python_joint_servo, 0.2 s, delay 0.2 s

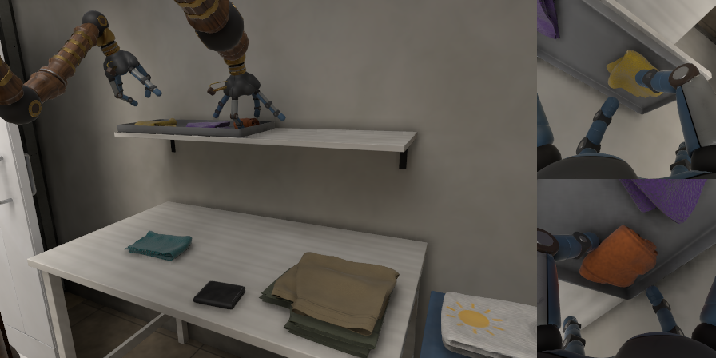R joints -10 66 -39 38 24 -80 33, 955 66 422, 34 0 -94, 94 0 34, 99, tips 0 -61 179, 146 0 157, 0 58 179, -139 0 163. L joints 38 41 -22 95 30 -106 -17, 805 453 516, 45 -12 -89, -85 23 -47, 40, tips 0 30 179, 146 0 157, 0 -30 179, -146 0 157. Torso joints 645. Base. Camera -216 -629 545, 85 45 -25, 46 -89 -3
right.servo_j([-0.177, 1.151, -0.678, 0.657, 0.426, -1.388, 0.583])
right.gripper.move(0.099)
right.move_thumb(0.000, -0.061, 0.179)
right.move_index(0.146, 0.000, 0.157)
right.move_middle(0.000, 0.058, 0.179)
right.move_ring(-0.139, 0.000, 0.163)
left.servo_j([0.667, 0.717, -0.388, 1.662, 0.532, -1.850, -0.305])
left.gripper.move(0.040)
left.move_thumb(0.000, 0.030, 0.179)
left.move_index(0.146, 0.000, 0.157)
left.move_middle(0.000, -0.030, 0.179)
left.move_ring(-0.146, 0.000, 0.157)
torso.move(0.645)
base.move(0.000, 0.000, 0.000)

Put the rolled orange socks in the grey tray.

right.servo_j([-0.171, 1.143, -0.680, 0.678, 0.421, -1.394, 0.590])
right.gripper.move(0.100)
right.move_thumb(0.000, -0.061, 0.180)
right.move_ring(-0.146, 0.000, 0.157)
left.move_thumb(0.000, 0.031, 0.179)
left.move_middle(0.000, -0.029, 0.179)
